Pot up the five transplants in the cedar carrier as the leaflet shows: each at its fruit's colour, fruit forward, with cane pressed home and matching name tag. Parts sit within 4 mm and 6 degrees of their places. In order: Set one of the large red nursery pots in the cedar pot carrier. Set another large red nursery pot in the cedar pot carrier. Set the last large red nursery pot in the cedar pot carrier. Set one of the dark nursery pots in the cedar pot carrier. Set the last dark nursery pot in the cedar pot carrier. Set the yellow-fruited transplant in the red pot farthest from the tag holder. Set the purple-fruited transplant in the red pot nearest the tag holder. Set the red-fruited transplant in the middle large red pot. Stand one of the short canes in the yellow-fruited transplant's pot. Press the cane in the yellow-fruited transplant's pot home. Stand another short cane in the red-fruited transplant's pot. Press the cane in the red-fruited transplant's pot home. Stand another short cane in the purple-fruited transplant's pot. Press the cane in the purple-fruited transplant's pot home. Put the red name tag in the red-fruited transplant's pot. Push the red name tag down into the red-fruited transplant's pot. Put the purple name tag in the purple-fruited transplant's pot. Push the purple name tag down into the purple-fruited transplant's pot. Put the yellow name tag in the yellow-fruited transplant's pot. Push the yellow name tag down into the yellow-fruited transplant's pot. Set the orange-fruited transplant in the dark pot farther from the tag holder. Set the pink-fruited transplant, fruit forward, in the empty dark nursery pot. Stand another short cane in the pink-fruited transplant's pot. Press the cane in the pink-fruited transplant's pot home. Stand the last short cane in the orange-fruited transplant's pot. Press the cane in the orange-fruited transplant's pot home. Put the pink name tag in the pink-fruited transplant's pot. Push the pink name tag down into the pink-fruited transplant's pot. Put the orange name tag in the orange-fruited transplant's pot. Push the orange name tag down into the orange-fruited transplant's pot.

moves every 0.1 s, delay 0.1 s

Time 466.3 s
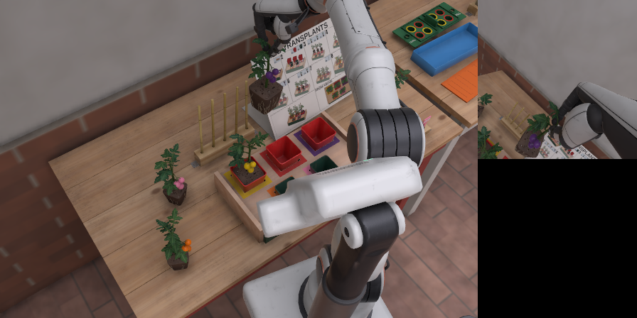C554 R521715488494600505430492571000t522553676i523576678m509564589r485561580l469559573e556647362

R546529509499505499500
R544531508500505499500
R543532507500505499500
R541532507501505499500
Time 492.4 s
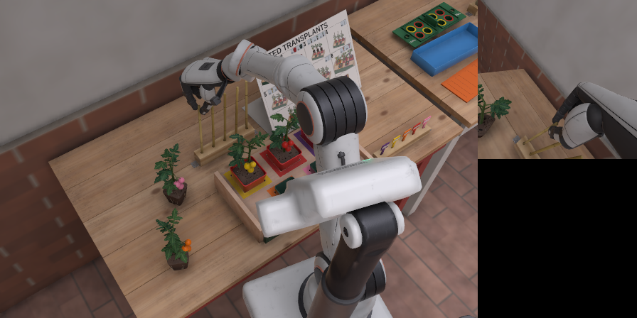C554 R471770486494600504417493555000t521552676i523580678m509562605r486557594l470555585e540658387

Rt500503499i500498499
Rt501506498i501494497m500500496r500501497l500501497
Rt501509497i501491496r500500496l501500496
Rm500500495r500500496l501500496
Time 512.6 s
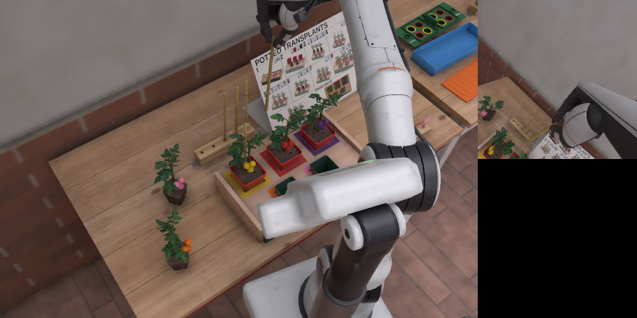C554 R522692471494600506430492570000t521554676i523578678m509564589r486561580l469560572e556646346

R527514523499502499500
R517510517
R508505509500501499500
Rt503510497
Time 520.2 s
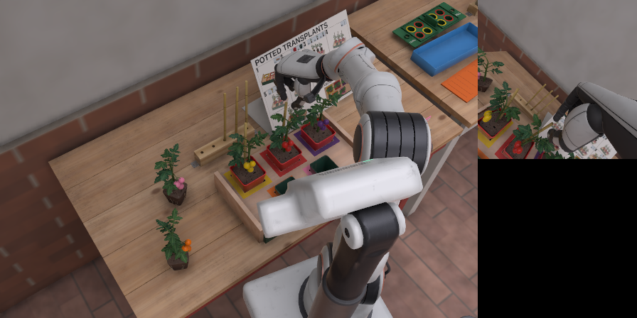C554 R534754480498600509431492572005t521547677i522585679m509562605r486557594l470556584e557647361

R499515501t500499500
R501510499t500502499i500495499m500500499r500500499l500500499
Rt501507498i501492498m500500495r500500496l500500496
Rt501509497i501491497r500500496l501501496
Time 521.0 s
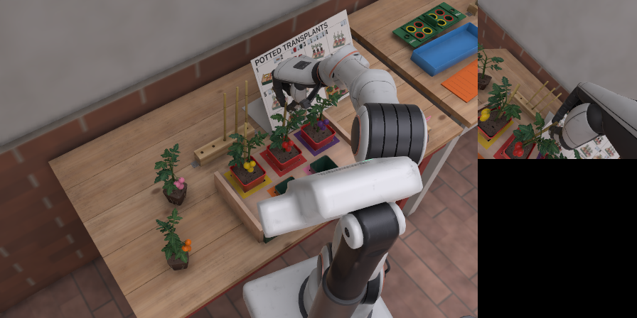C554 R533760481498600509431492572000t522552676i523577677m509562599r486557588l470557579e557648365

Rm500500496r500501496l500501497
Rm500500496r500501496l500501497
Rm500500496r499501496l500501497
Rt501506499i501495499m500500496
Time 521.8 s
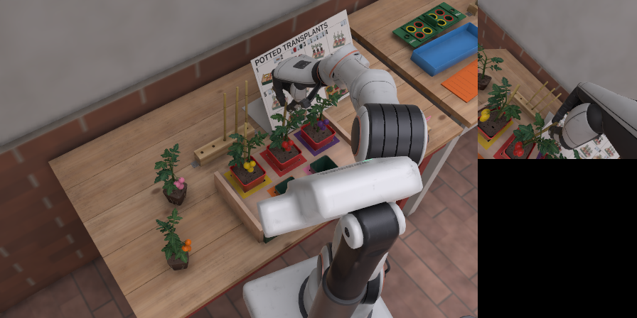C554 R533760481498600509431492572000t521552676i523577678m509563590r486560580l469559573e557648364

R500497499t500502500m500499505r500499504l501499504
Rm500499505r500499504l501499504
Rt500501500m500500505r500499504
Rm500500504l500499503
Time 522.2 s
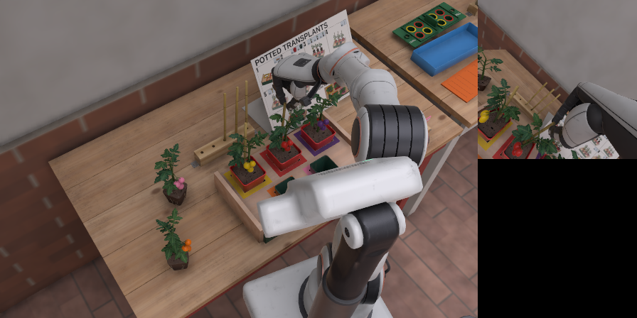C554 R533758481498600509431492572000t521552676i523577678m509562595r486559585l470558577e557648364

Rm500500503r500499502
Rm500500502r500500502l500499502
Rm500500502r500500502
Rl501500501
R501498499i500499500
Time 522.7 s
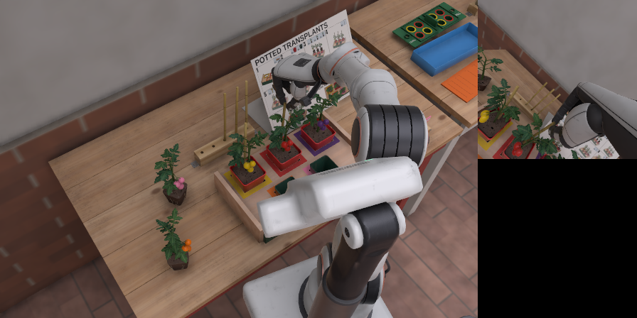C554 R533758481498600509431492572000t521552677i523577678m509562601r486558590l469556581e557648364

R500488499m500500499l500500499
R497478502t500499500i500501500r500500499
R486475513500497500500t500498500i500502500
R474478525499495500500t500495500i499506500m500500501r500500501l500500501
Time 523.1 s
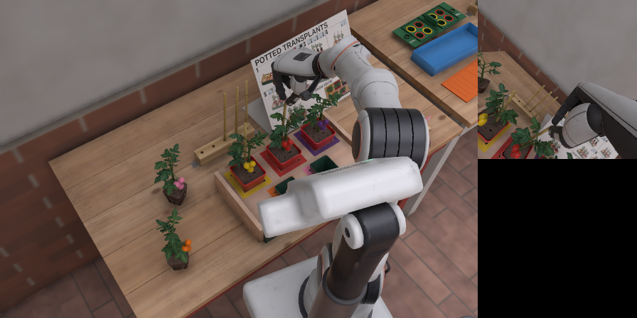C554 R532752482498600509431491572000t521552677i523577678m509562601r486558590l469556580e557647362

R466486534498494501500t500491500i498511500m500500503r500500503l501500502
R463492537499493501500t500487500i498516500l501500502
R461500538499493501500t500489500i499514500m500500503r500499502l501500502
R462507536499493502500t500493500r500499502l500500502
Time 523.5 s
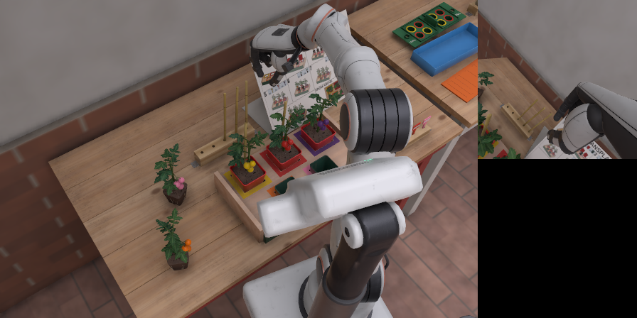C554 R517747497497600506424494565015t521540677i522591678m509562604r486558592l470556583e555651375

R465518534500493502500
R470525529501494502500m499500501
R478524521501495502500
R485517513501497502500
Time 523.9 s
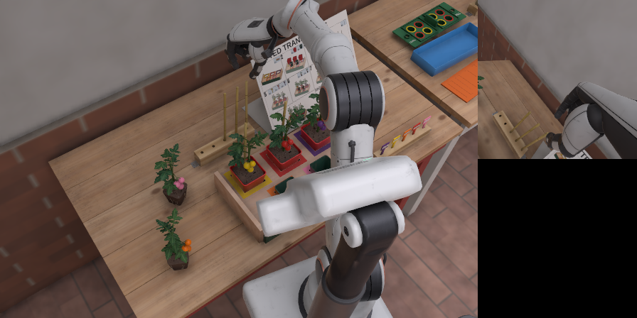C554 R502756511495600503418495557022t521536677i522597678m509562605r486557594l469556584e550661395

R493508506
R499502501
hold
hold
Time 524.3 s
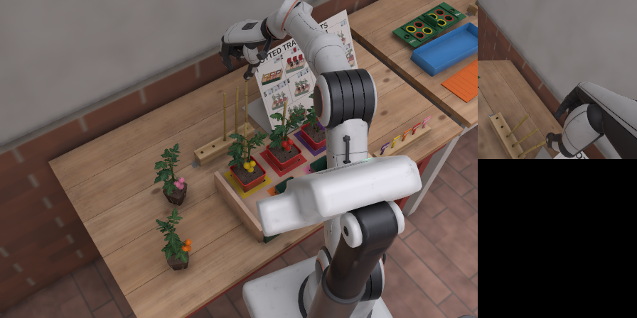C554 R499759513494600503417493555022t521536677i522597678m509562606r486557594l469556584e548665400

hold
hold
hold
R493500489
R486502478
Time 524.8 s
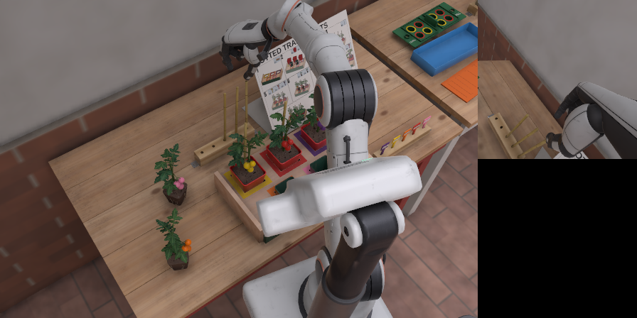C554 R499759514494600504417493556022t521536677i522597678m509562606r486557594l469556584e549665400

R480502471
R479504469t500503500i499499500
R484512476t500509500i500493500
R492520486t500512500i500489500
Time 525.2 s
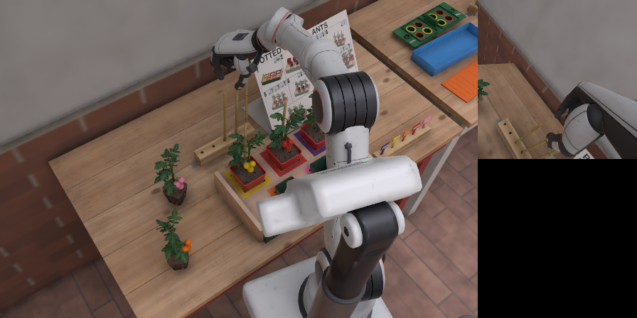C554 R492761502494600504417493556022t521536677i522597678m509562606r486557594l469556584e547660392

R497522494t500511500i501489500
R499519497t500503500i501495500
R501510499t500503499i501496499m500500499r500500499l501500499
Rt500501500i500498500m499500500r499500500l501500500
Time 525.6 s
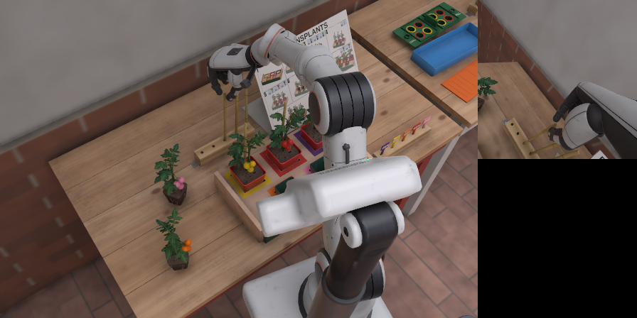C554 R489770499494600504417493556004t521549677i523585678m509562606r486557594l469556584e545661393

Rt500503500i500497500m500499500
Rt500503501i500497501m501500500r500500501l500500501
Rt500504500i500496500m501500500
Rt500505500i500495500
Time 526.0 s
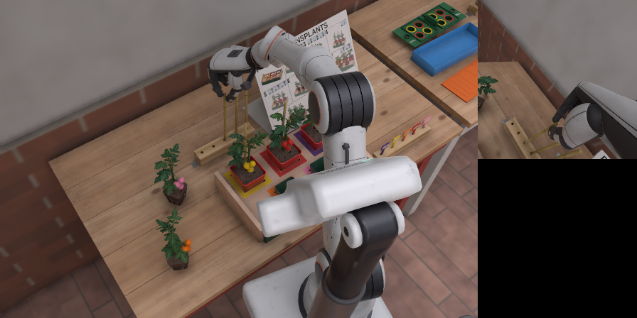C554 R489770499494600504417493556000t521551677i523582678m509562605r486557594l470556584e545661393

Rt500505500i500495500
Rt500503499i500497499r500500499
Rt501506497i501493497m500500497r500501497l500500498
Rt501511496i502490496m500499495r500500496l501500496
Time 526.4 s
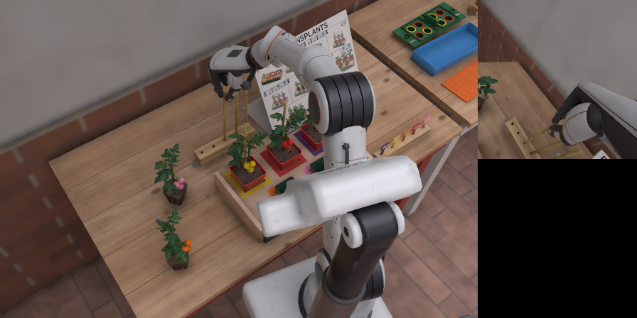C554 R489770499494600504417493556000t521554677i523579679m509562605r486557594l470556585e545661393

Ri502490496r500500496l501501496
Rt501511497m500500495r500500496l501501496
Rm500500495r500500496l501501496
Ri501490497m500500496r500501496
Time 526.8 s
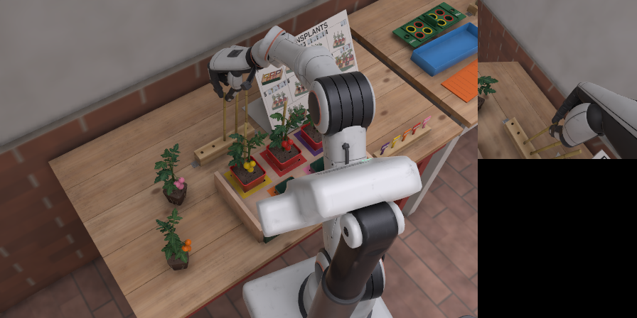C554 R489770499494600504417493556000t521554676i523578678m509561601r486557589l470556581e545661393

Rm500500496r500501496l500501497
Rt502510497m500500496r500501496l500501497
R500497499m500500496r499501496l500501497
R500487499m500501496r499501497l500501497
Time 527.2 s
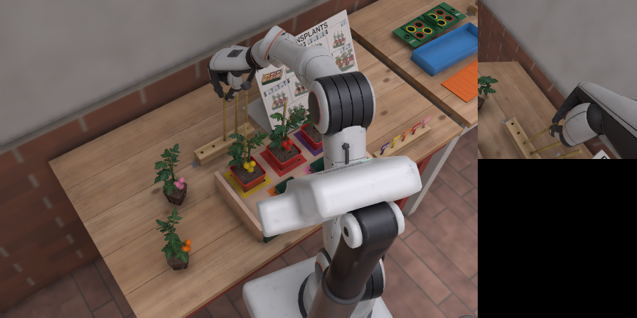C554 R489770499494600504417493556000t521555676i523578678m509562594r486558584l470558576e545661393

R501474498
R501463496m500502498r500502498
R501459493
R501454489500501500500
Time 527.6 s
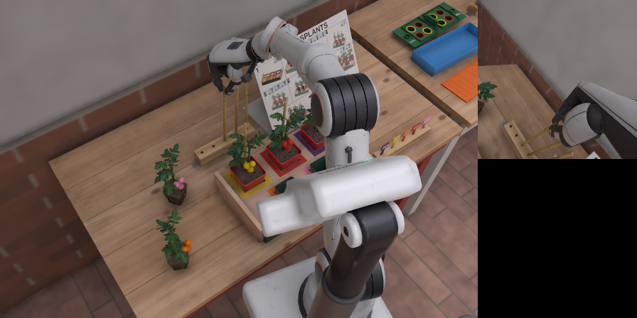C554 R489761498494600504417493556000t521555676i523578678m509563590r486559580l469559573e546658389

R501449484500502500500
R501446481
R501446481499502499500
R501447482499502499500
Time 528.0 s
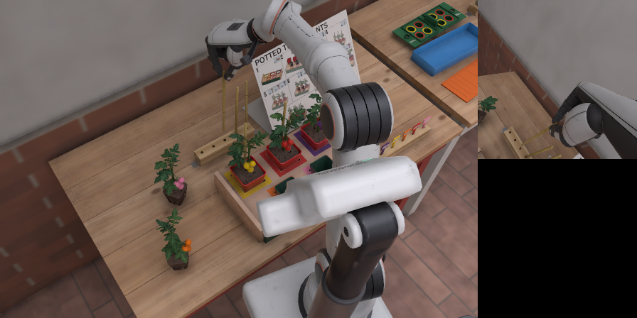C554 R489742493493600505418492557000t521555676i523578678m509564590r486560580l469559573e548652377

R501448482499502500500
R502447482499502500500
R504447481499502500500
R511450480499502500500
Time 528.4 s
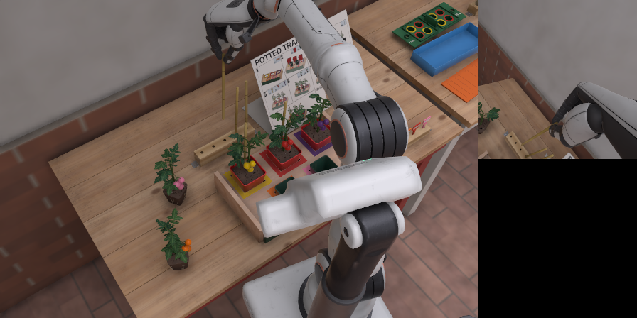C554 R490716485494600505421492560000t521555676i523578678m509564590r486560580l469559573e551649366

R519453479499502499500
R530460479499502499500
R539468478499503500500
R546479480
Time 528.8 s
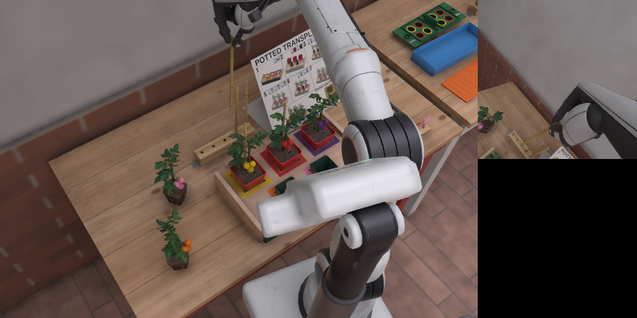C554 R498696476494600505423492563000t521555676i523578678m509564590r486560580l469559573e554647356

R551488483499502499500
R553496487498502499500
R555500491498502499500
R555503499499502499500
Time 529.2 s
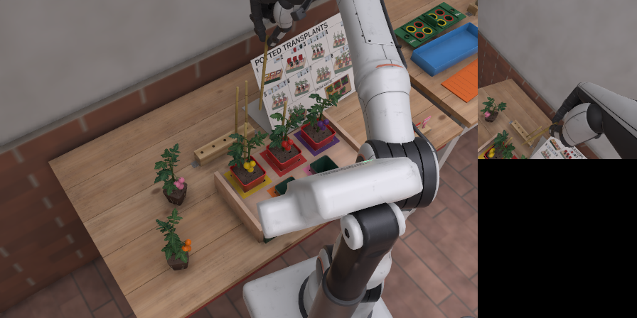C554 R519690469493600506425491566000t521555676i523578678m509564590r486560580l469559573e556646346

R554505507498503499500
R550507518498503498500
R547508528499502498500
R541509537499502499500
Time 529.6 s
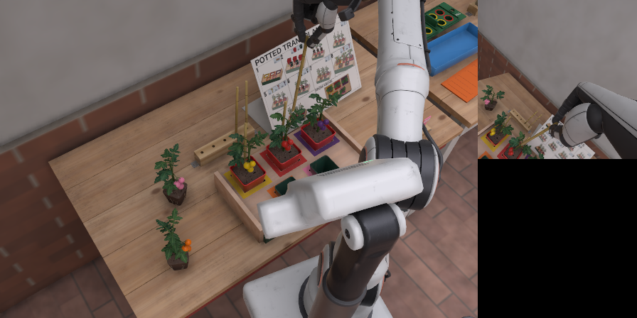C554 R542692472494600505428492569000t521555676i523578678m509564590r486560580l469559573e557646349

R535510541499502499500
R530511543500502499500
R526510542501502499500
R520508534501502499500
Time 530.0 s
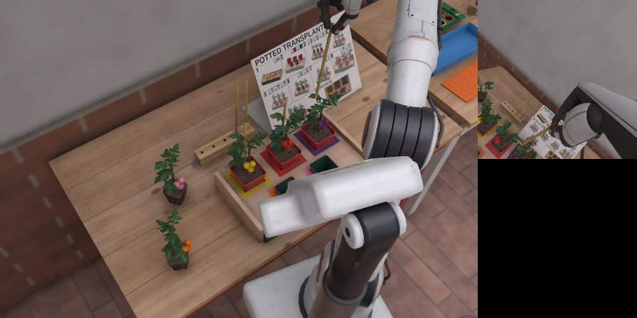C554 R557696489494600504430493571000t521555676i523578678m509564590r486560580l469559573e563649368

R514505523
R507502511
hold
hold
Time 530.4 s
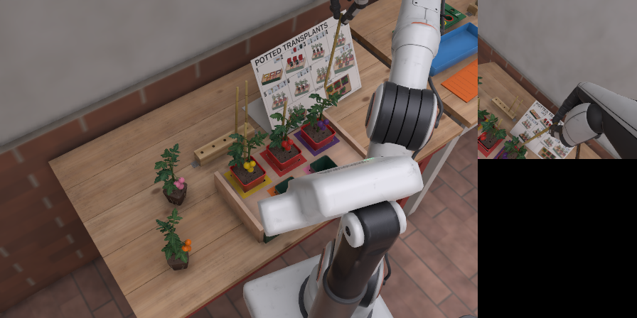C554 R564698501495600504431494572000t521555676i523578678m509564590r486560580l469559573e566653380

hold
hold
hold
hold
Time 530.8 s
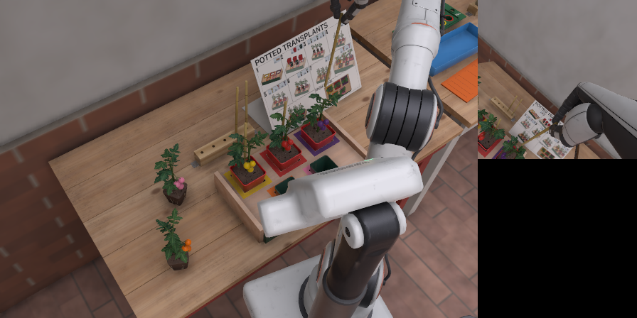C554 R564698501495600505431493572000t521555676i523578678m509564590r486560580l469559573e566653379

R494510497502501499500
R489524495503501498500
R491536495502500498500
R497544497
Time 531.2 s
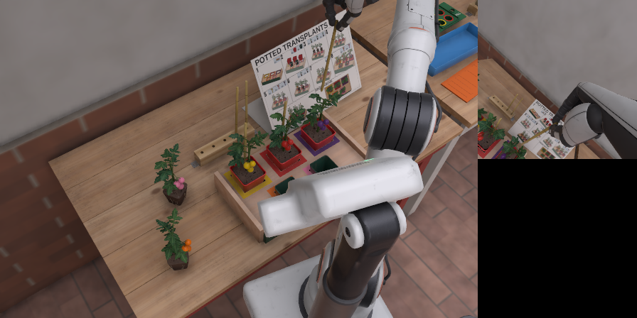C554 R561705500497600507432493573000t521555676i523578678m509564590r486560580l469559573e565652376

R500548499
R500549499
R500548499
R500545499
